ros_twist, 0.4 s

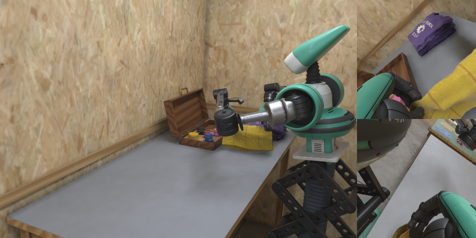R 255 -50 150, -10 -1 -99, -10 100 0, 0, tips 14 44 122, 23 55 124, 5 55 123, -10 43 56, -22 42 51. L 474 -11 137, 3 -4 -100, -14 99 -4, 0, tips 18 -46 121, 24 -59 125, 6 -54 123, -10 -43 56, -22 -42 51. Base. Camera -377 1721 690, 54 -80 -26, -82 -57 2

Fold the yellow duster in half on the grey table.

right_twist: {linear: {x: 0.014, y: 0.095, z: 0.057}, angular: {x: 0.00, y: 0.00, z: 0.00}}
right_gripper: {position: 0.000}
right_thumb: {thumb_x: 0.000, thumb_y: 0.000, thumb_z: 0.000}
right_index: {index_x: 0.000, index_y: 0.000, index_z: 0.000}
right_middle: {middle_x: 0.000, middle_y: 0.000, middle_z: 0.000}
right_ring: {ring_x: 0.000, ring_y: 0.000, ring_z: 0.000}
right_little: {little_x: 0.000, little_y: 0.000, little_z: 0.000}
left_twist: {linear: {x: 0.020, y: 0.082, z: 0.057}, angular: {x: 0.00, y: -0.01, z: -0.02}}
left_gripper: {position: 0.000}
left_thumb: {thumb_x: 0.000, thumb_y: 0.000, thumb_z: 0.000}
left_index: {index_x: 0.000, index_y: 0.000, index_z: 0.000}
left_middle: {middle_x: 0.000, middle_y: 0.000, middle_z: 0.000}
left_ring: {ring_x: 0.000, ring_y: 0.000, ring_z: 0.000}
left_little: {little_x: 0.000, little_y: 0.000, little_z: 0.000}
cmd_vel: {linear: {x: 0.000, y: 0.000}, angular: {z: 0.000}}
